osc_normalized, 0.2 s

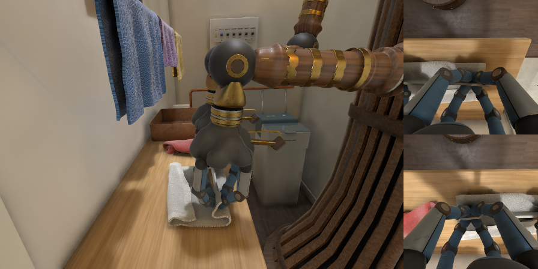R 525 93 903, 10 -1 -99, 70 71 7, 6, tips 0 -14 176, 14 -2 175, -1 12 175, -12 2 176. L 517 265 904, 10 0 -99, -71 70 -8, 7, tips 0 14 176, 12 3 174, -3 -12 174, -13 -2 175. Base. Camera 534 632 1202, 3 -93 -36, -100 -2 -3

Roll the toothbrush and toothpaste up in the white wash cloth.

[0.013, 0.001, 0.002, 0.000, 0.000, 0.000, 1.00, 0.000, -0.016, 0.012, 0.023, -0.003, 0.019, 0.002, 0.022, 0.016, -0.025, -0.003, 0.018, 0.012, 0.000, 0.001, 0.000, 0.000, 0.000, 1.00, 0.000, 0.019, 0.015, 0.030, 0.000, 0.019, 0.005, -0.022, 0.019, -0.029, 0.000, 0.020, 0.000, 0.000, 0.000]
